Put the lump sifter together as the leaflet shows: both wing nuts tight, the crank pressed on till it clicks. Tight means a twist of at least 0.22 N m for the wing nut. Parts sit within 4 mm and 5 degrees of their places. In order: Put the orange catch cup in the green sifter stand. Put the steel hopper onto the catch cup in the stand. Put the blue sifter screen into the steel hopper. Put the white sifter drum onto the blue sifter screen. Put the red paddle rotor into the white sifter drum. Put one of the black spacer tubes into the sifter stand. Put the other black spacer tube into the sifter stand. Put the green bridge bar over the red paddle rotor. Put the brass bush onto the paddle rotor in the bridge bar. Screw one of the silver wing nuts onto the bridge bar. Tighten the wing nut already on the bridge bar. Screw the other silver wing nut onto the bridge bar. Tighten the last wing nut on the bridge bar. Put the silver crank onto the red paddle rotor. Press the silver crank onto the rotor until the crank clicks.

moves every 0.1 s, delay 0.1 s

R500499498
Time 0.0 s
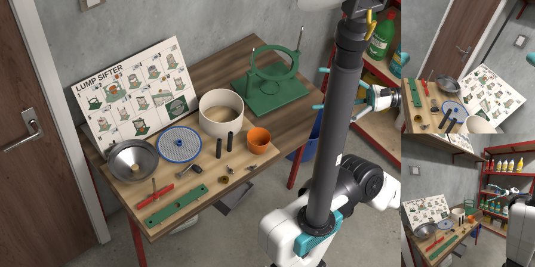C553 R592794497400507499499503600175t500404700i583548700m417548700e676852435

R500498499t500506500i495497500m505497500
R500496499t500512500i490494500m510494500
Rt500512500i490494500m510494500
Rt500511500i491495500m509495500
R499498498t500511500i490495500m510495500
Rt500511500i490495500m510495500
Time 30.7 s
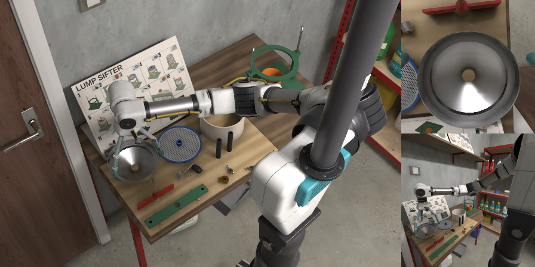C553 R445853489500600500400500501175t500403700i583548700m417548700e538780487

R498515500
R498523499499500500500
R499525499
R500523499
R500518499
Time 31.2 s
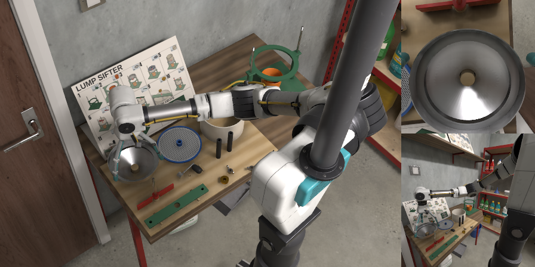C553 R445861489500600499400500501175t500403700i583548700m417548700e537782485

R500511499
hold
hold
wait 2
Rt500505500i496498500m504498500
hold
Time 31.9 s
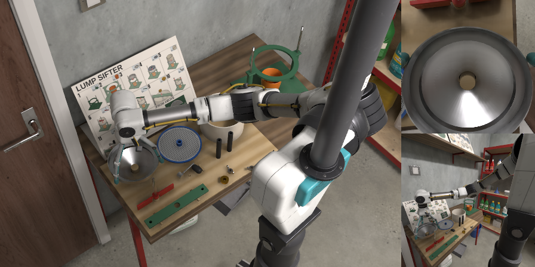C553 R445864490500600499400500501175t500403700i583548700m417548700e536783484

Rt500500499m504498500
Rt500507502i492495503m508495503
Rt500524506i471483507m529483507
Rt500541507i450471506m550471506
R500493499t500546506i443467504m557467504
R500483499m557467503
R500472499i443465503m557466503e501491511
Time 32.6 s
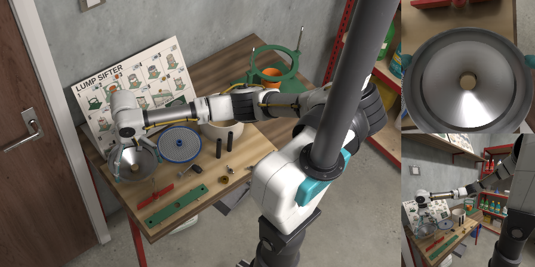C553 R445864490500600499400500501168t500410700i578546700m422546700e537782484

R500463499m557465503
R502457500
R506450504
R515447510
R527447520
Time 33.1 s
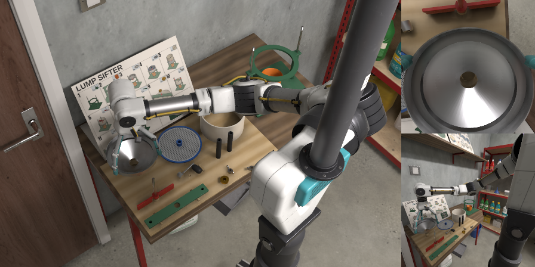C553 R446849490500600500400500501168t500410700i578546700m422546700e539778491

R539453529
R546459536
R550463538e545485538
R551465539e548476541
R552465539e550465544
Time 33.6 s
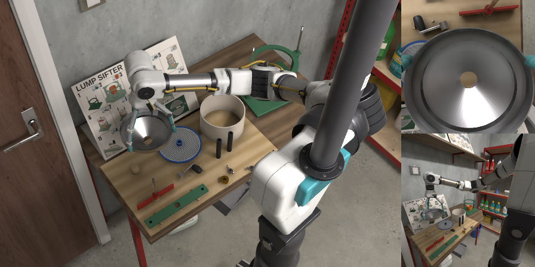C553 R460833501499600499400499501168t500410700i578546700m422546700e551776501

R552467538e551463540
R552466538e552459537
R552467538e551464530
R552466539e550469523
R551466538
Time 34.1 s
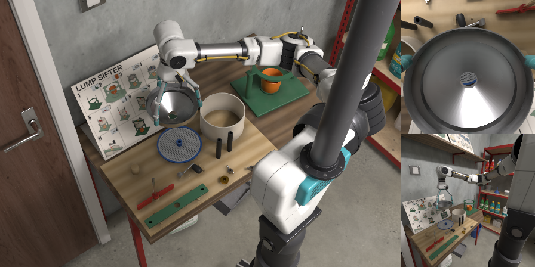C553 R483818519499600500400499501168t500410700i578546700m422546700e577759519

R551466538
R551465538
R552466539
R552466539e547467508
R552466539e546466506
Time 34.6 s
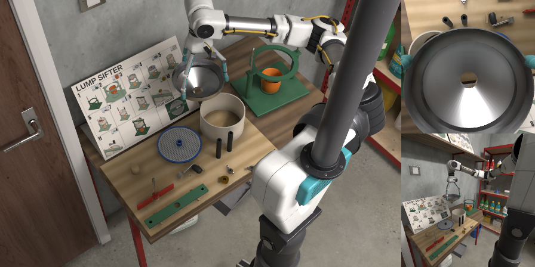C553 R505805536499600499400499501168t500410700i578546700m422546700e596750523

R552465538e545468503
R551466538e540474500
R551466538
R551467539
R552468539
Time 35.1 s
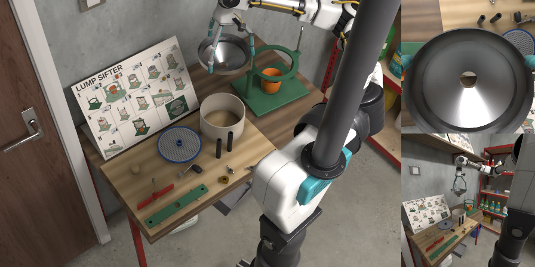C553 R526793552500600499400500501168t500410700i578546700m422546700e612739523

R554472540i444464503m556466503
R555478541
R556488541
R556498542
R553513539
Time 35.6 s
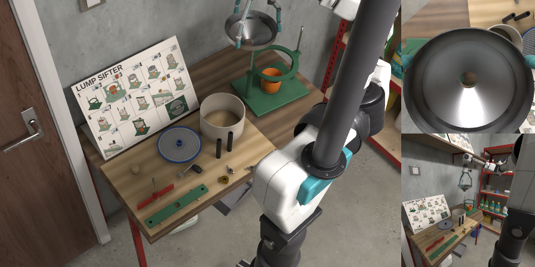C553 R548784569500600499400500501168t500410700i578546700m422546700e624734520

R549528536
R543541531
R536551526e513508493
R528559520
R521564514
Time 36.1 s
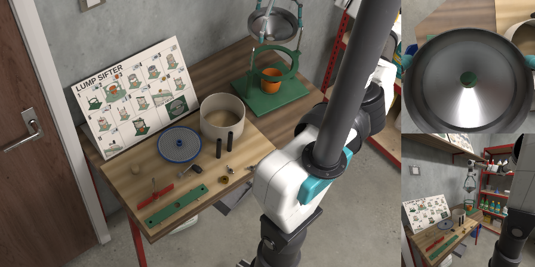C553 R566799583500600498400500501168t500410700i578546700m422546700e630736517

R514564509
R508562504
R504552500
R501540498
R500525498
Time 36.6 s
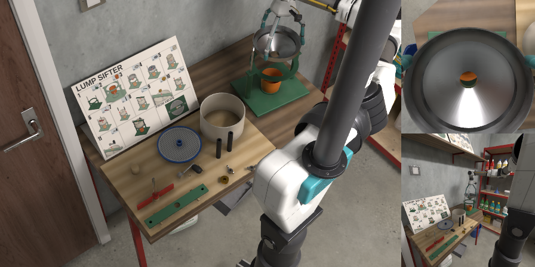C553 R571824587500600499400500501168t500410700i578546700m422546700e630743516

R499512498
R500503498
hold
hold
hold
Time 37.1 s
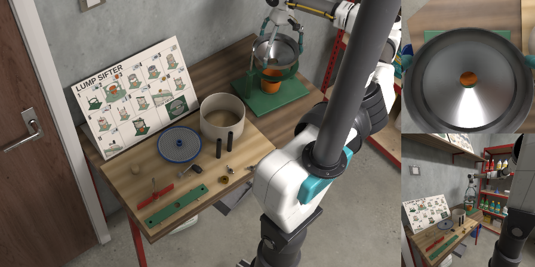C553 R571829586500600499400500501168t500410700i578546700m422546700e630744516

R501508498501500500500
R501518498
R502526498
R501526498501500500500
R500522498
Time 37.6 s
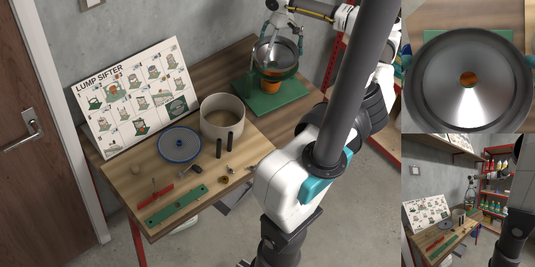C553 R572834587500600500400500501168t500410700i578546700m422546700e629746515

R499517498
R500510498
hold
hold
hold
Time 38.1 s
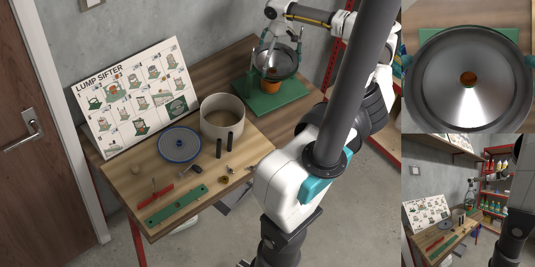C553 R572842587500600500400500501168t500410700i578546700m423546700e628749515

R500499498t500521505i472482506m528482506
Rt500501500i500500501m500500501
Rt500499500i501500500m499500500
Rt500499500i501500500m499501500
Rt500499500i501500500m499500500
Rt500499501
Rt500499501i500500501m500500501
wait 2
R500497498
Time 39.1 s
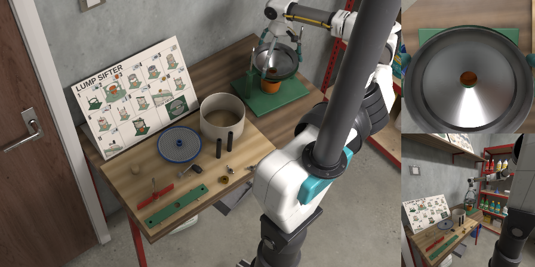C553 R572842587500600500400500501175t500406700i581548700m419548701e628749515

R500491498
R500481498
R500471499
R500466499
R499471498t500499499i501500499m499500499
Rt500498499i502500499m498500499
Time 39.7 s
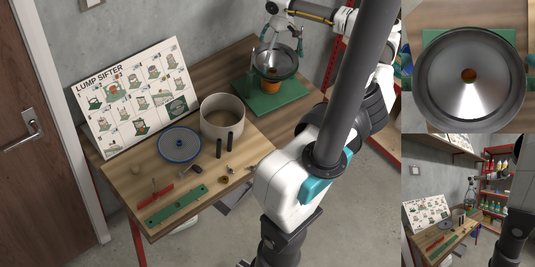C553 R572833587500600500400500501175t500406700i581548701m419548701e630746515

R500491498
hold
hold
hold
R500486498501500500500t500503500i498499500m502499500
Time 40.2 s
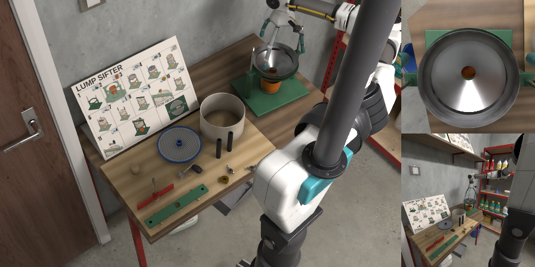C553 R572830587500600500400500501175t500404699i583548700m417548700e630745515

R499473497503500500500t500509500i493496500m506496500
R498455495508500501500t500512500i490494500m509494500
R495444491512500502500t500512500i491494500m509495500
R490436486517500503500t500512500i491495500m509495500
R483435479520500504500t500512500i491495500m509495500
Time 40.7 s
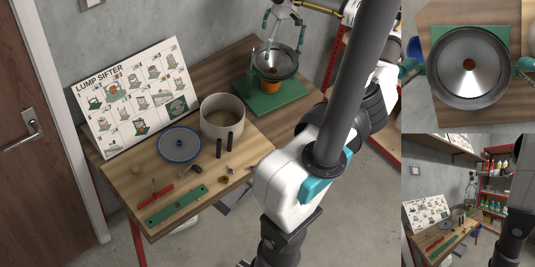C553 R570814586499599512400498501148t500421700i570540700m430541700e638739513

R473442471522500506500t500512500i491495500m509495500
R464452463522500507500t500512500i491495500m509495500
R455468457521499509500t500512500i491495500m509495500
R450481453519499510500t500512500i491495500m509495500
R447493452515499510500t500512500i491495500m509495500
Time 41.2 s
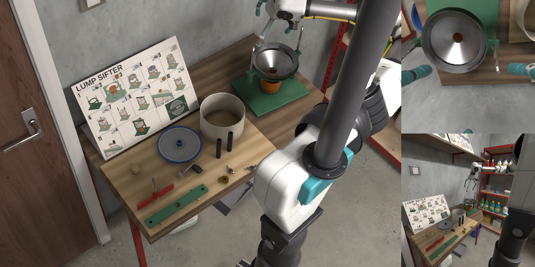C553 R555796574490590542401489499112t500441700i555532700m444532700e647733508

R446502451511498510500t500512500i491494500m509495500e492512504
R446510453505498510500t500512500i490494500m509494500
R446516455501498509500t500512500i490494500m509494500
R448522456498498507500t500512500i490494500m510494500
R449527457497498506500t500512500i490494500m510494500
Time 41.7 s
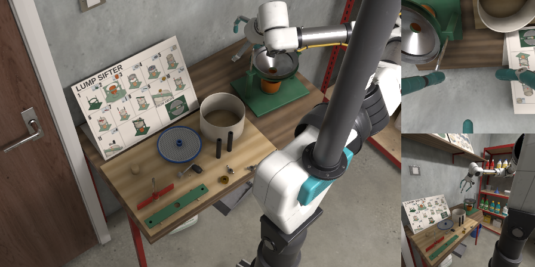C553 R533800557478584549403477495076t500461700i540523700m458524700e639742511

R452532459496497506500t500512500i489494500m511494500
R453536461496497506500t500512500i489494500m511494500
R455539462495498506500t500505500i489494500m511494500
R455541463494498504500t500504500i490494500m511494500
R455541464491499501500t500510498i489493497m512493497e461531502
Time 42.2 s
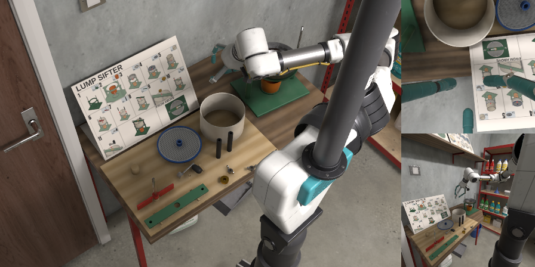C553 R515813542470585543405470494044t500475700i525514700m474515700e628754513

R454541465488498497500t500502500i498499500m502499500
R454541466484499493500i500501500m501500500
R454542467482499490500i502502501
R456545469481499488500
R459549471482499486500
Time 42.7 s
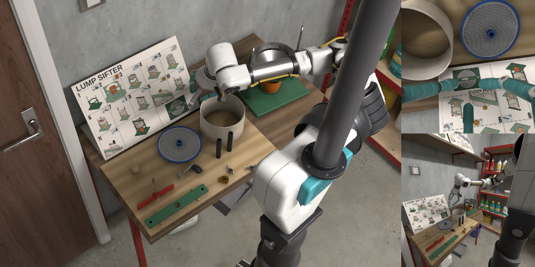C553 R495833527478595523403477499034t500477700i520512699m480512699e602768515

R464554474483500485500
R468557477485500485500
R476557483488500487500
R484554489491500490500
R492545494494500493500
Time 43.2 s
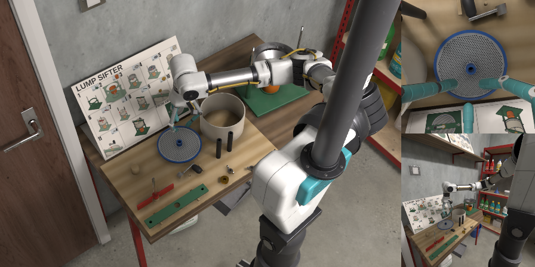C553 R484854518496600504400496501034t500477700i520512699m480512699e581775511

R497533497
R499518498
R500508498
hold
hold
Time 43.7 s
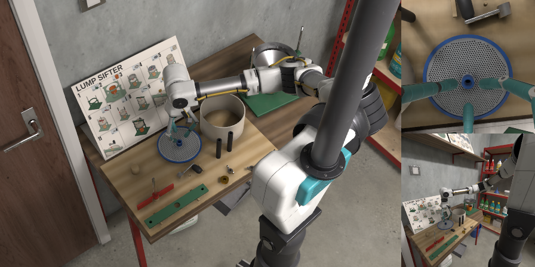C553 R483865517500600499400500501034t500477700i520512699m480512699e573779507

hold
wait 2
R500507499e499499501
R500515499501499500500
R500523499
R499525499
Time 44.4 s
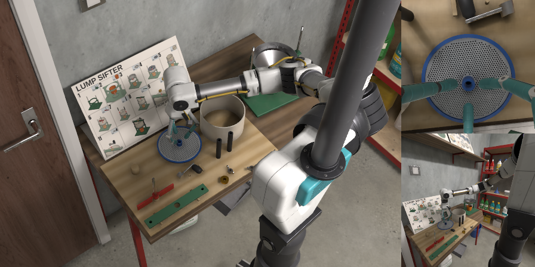C553 R483869517500600500400500501034t500477700i520512699m480512699e573779507

R500523499
R500518498
R500510498
hold
hold
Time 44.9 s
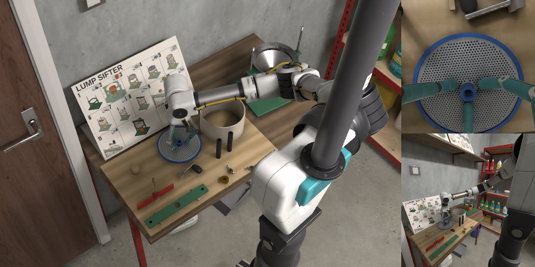C553 R483876517500600500400500500034t500477700i520512699m480512699e571782504

R500499499
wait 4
R500499500
hold
hold
hold
Rt500503500i498498500m502498500
Rt500505500i496497500m504497500
Rt500505500
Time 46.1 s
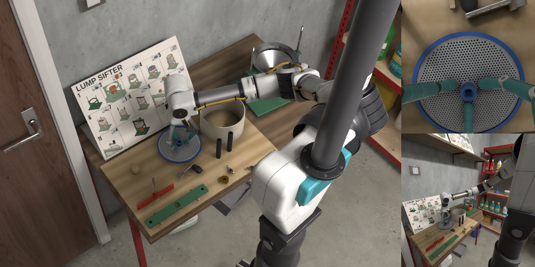C553 R483877517500600500400500500031t500479700i519511699m481511699e571782504

Rt500505500i496498500m504498500
Rt500505500i496498500m504498500
Rt500505500i496498500m504498500
Rt500501500i499500500m504498500
Rt500502500i499499500m501500500
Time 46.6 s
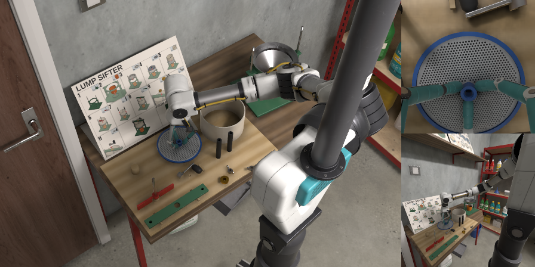C553 R483877517500600500400500500019t500484700i515509700m487508700e571782504

Rt500509497i490494496m510494496
Rt500517494i480488492m518489492
R500497498
R500488498
R500475499t500514495
R501458500
